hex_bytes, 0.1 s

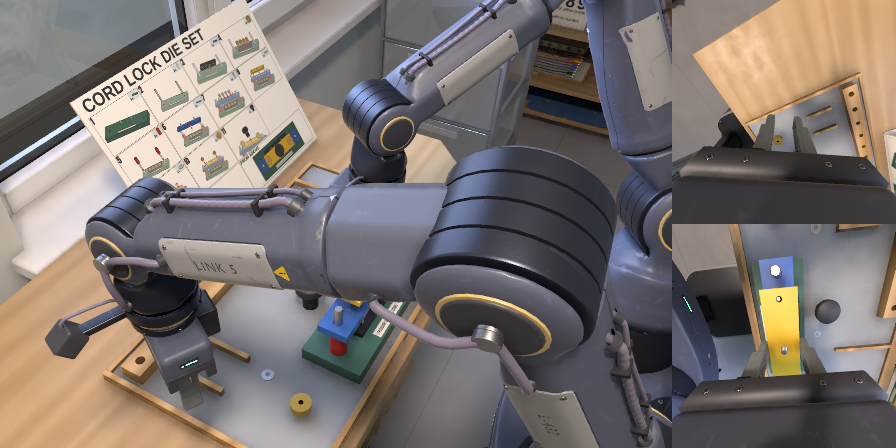R 49 616 615, 0 100 0, -87 0 49, 43. L -159 579 388, 0 100 0, -51 -1 86, 25. Base. Camera 740, 0 67 74, 100 0 0

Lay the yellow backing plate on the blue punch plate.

7FC80381B800800800B26800800800800800800C4A800800800
